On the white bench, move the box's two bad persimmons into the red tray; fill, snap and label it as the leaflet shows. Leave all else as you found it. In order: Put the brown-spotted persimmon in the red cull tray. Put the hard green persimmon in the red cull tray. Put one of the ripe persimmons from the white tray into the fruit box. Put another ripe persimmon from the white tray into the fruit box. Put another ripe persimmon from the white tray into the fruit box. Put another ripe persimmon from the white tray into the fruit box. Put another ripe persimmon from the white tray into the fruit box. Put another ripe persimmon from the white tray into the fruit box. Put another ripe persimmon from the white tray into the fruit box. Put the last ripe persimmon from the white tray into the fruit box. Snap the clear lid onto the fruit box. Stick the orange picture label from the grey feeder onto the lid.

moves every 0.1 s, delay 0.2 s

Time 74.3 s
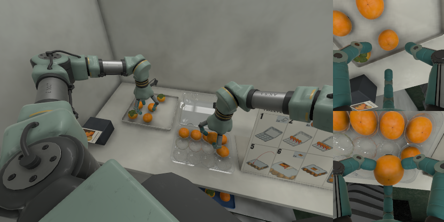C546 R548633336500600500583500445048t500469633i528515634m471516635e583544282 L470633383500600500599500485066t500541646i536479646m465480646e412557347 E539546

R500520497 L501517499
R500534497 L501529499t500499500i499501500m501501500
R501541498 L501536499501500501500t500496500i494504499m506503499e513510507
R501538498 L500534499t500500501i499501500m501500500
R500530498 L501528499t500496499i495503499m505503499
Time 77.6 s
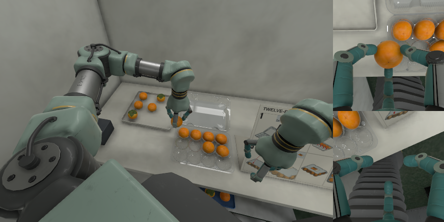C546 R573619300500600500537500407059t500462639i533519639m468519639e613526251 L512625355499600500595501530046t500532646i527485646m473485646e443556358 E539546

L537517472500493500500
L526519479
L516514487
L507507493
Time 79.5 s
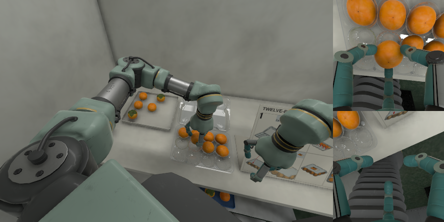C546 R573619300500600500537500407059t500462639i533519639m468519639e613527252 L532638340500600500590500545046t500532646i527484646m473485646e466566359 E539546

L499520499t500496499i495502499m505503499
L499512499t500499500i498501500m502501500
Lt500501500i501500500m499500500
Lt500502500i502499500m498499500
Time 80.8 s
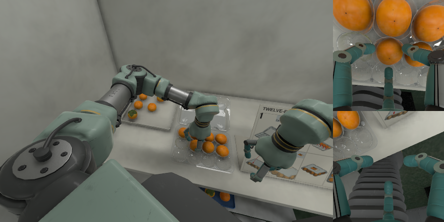C546 R573619300500600500537500407059t500462639i533519639m468519639e613527252 L533646340500600500590500545055t500535646i531483647m469483647e466573358 E539546

L488450511500504500500t500505500i505497500m496497500
L479456522500507500500t500505500
L469470535500510500500
L462484542500512500500
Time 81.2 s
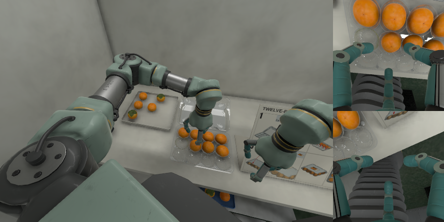C546 R573619300500600500537501407059t500462639i533519639m468519639e613527252 L530631342500600500591500542062t500539646i534480647m466481647e464564359 E539546

L458494546500513500500
L458497547500514500500
L458498547500514501500
L459498546500514501500
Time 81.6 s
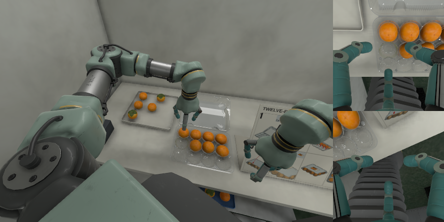C546 R573619300500600500537500407059t500462639i533519639m468519639e613527251 L517625357500600500596500529065t500541646i535480647m465480647e449557359 E539546

L459498546500514500500
L459498546501515500500
L458499546501515500500
L458499546501514500500
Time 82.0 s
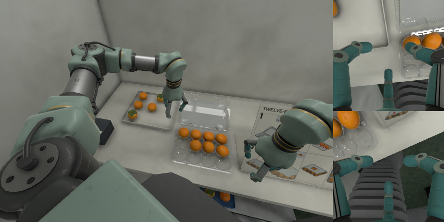C546 R573619300500600500537500407059t500462639i533519639m468519639e613527251 L501625376500600499600500510065t500541646i535480647m465480647e434554357 E539546

L458499547500514500500
L459500546500513500500
L463507542501511501500
L467514536501508501500
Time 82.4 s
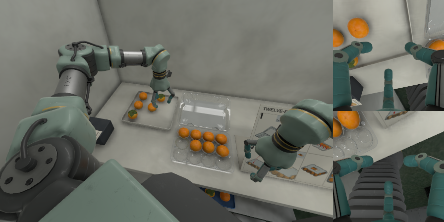C546 R573619300500600500537500407059t500462639i533519639m468519639e613527251 L488625391500600499600500495065t500541646i535480647m465480647e429554355 E539546

L475518526
L483516518501502500500
L491510509
hold
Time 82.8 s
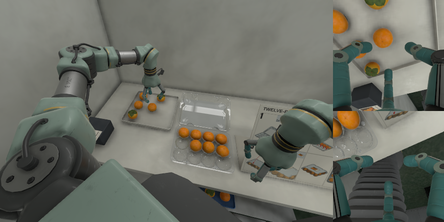C546 R573619300500600500537500407059t500462639i533519639m468519639e613527251 L477630403500600499599500486065t500541646i535480647m465480647e428556355 E539546

hold
hold
hold
hold
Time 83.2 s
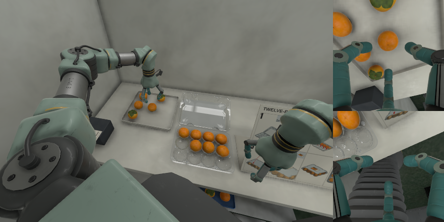C546 R573619300500600500537500407059t500462639i533519639m468519639e613527251 L476633405500600500599500486065t500541646i535480647m465480647e428557355 E539546

L500511498
L499524498t500497500i498501500m502501500
L499534498i495503499m505503499
L500536499i498501500m502501500
L500531499t500497499i496502499m504502499
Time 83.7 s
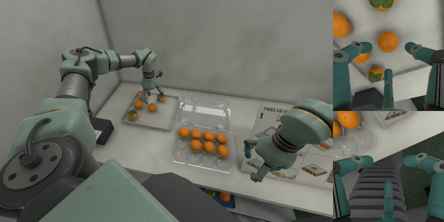C546 R573619300500600500537500407059t500462639i533519639m468519639e613527251 L476636405500600500599500486065t500541646i535480647m465480647e429559355 E539546

L501524498t500499500i501500500m499500500
L500513498
Lt500501501i501499501
hold
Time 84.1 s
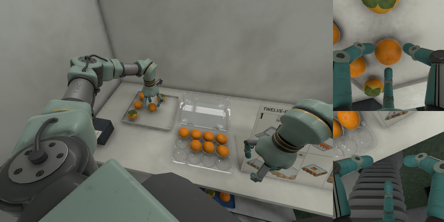C546 R573619300500600500537500407059t500462639i533519639m468519639e613527251 L476648405500600500599500486057t500537646i532482646m469482646e431565355 E539546

Lt500496500i497502500m503502500
Lt500495500i496503500
Lt500495500i495503500m504502501
Lt500495500i496502500m504502500
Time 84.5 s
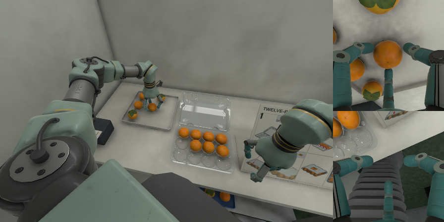C546 R573619300500600500537500407059t500462639i533519639m468519639e613527251 L476650405500600500599500486059t500537647i533481647m468482646e431566355 E539546

Lt500495500i495502500m504502500
Lt500499500i499500500m502501500
Lt500497499i495503499m504502499
Lt500495498i492505497m508504497
L500497498
L500488498t500494498i492505497
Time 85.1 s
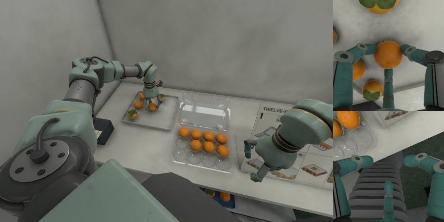C546 R573619300500600500537500407059t500462639i533519639m468519639e613527251 L476650405500600500599500486049t500532647i529483647m471484647e431566355 E539546

L500475498m507504498
L500459498
L502448495
L508445486500497500500
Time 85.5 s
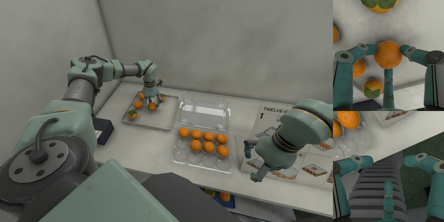C546 R573619300500600500537500407059t500462639i533519639m468519639e613527251 L476647405500600500599500486047t500531646i528484646m473484646e430564355 E539546

L516450475499493500500
L525465461499488500500
L532480452500485500500
L535492447500484501500
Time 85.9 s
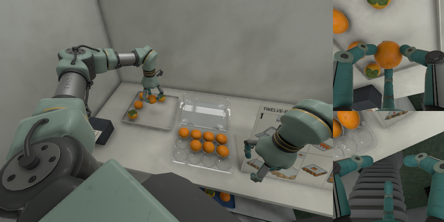C546 R573619300500600500537500407059t500462639i533519639m468519639e613527251 L479628400500600500600500490047t500531646i527485646m473484646e426555354 E539546

L535497446500484500500e509499503
L535498445499483500500
L535498445499483500500
L536498444499483500500
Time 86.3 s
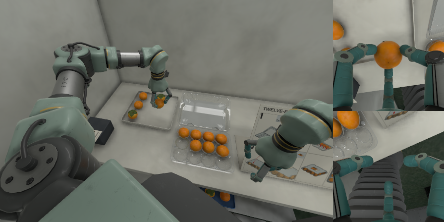C546 R573619300500600500537500407059t500462639i533519639m468519639e613527251 L489625385500600500600500507047t500531646i527485646m473484646e426554354 E539546

L536499444500483500500
L536499445500483500500
L535501446500484500500
L532507450500487500500
